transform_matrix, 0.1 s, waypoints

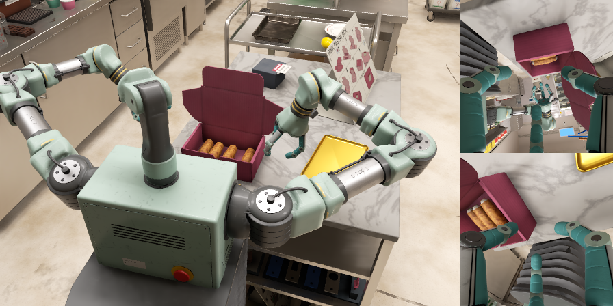R 428 -185 131, 3 34 -94, -90 -39 -17, 60, tips 0 -38 147, 33 19 147, -33 19 146. L 483 198 167, -7 -76 -64, 97 11 -23, 79, tips 0 48 146, 41 -24 147, -41 -24 147. Base. Camera -523 -270 867, 76 18 -62, 23 -97 0
right matrix: 0.424 -0.905 0.034 0.428 -0.855 -0.388 0.344 -0.185 -0.298 -0.175 -0.938 0.131; gripper: 0.060; thumb: 0.000 -0.038 0.147; index: 0.033 0.019 0.147; middle: -0.033 0.019 0.146
left matrix: -0.250 0.966 -0.067 0.483 0.637 0.112 -0.762 0.198 -0.729 -0.233 -0.644 0.167; gripper: 0.079; thumb: 0.000 0.048 0.146; index: 0.041 -0.024 0.147; middle: -0.041 -0.024 0.147
base: 0.000 0.000 0.000

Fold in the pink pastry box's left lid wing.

right matrix: 0.418 -0.908 0.030 0.453 -0.857 -0.383 0.344 -0.142 -0.301 -0.170 -0.938 0.096; gripper: 0.059; thumb: 0.000 -0.038 0.146; index: 0.033 0.019 0.146; middle: -0.033 0.018 0.146
left matrix: -0.249 0.966 -0.067 0.553 0.637 0.112 -0.763 0.163 -0.729 -0.233 -0.643 0.157
